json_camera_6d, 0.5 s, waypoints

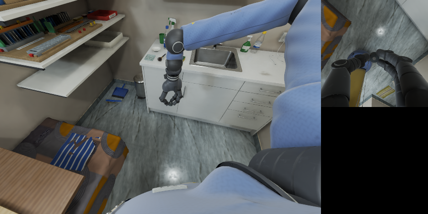R 63 -32 764, 0 64 77, 93 -29 24, 17, tips 0 -24 176, 15 13 178, -15 18 178. Base. Head -18 50. Camera 1588, 0 -64 -76
{"arm": {"position": [0.063, -0.032, 0.764], "rotation": [-0.375, -0.710, 0.596, 0.927, -0.290, 0.237], "gripper": 0.017, "thumb": [0.000, -0.024, 0.176], "index": [0.015, 0.013, 0.178], "middle": [-0.015, 0.018, 0.178]}, "base": [0.000, 0.000, 0.000], "head": [-0.307, 0.868]}

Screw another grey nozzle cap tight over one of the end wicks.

{"arm": {"position": [0.066, -0.034, 0.768], "rotation": [-0.375, -0.709, 0.597, 0.927, -0.286, 0.242], "gripper": 0.001, "thumb": [0.000, -0.017, 0.174], "index": [0.015, 0.011, 0.177], "middle": [-0.015, 0.011, 0.175]}, "base": [-0.021, 0.021, 0.070], "head": [-0.309, 0.867]}
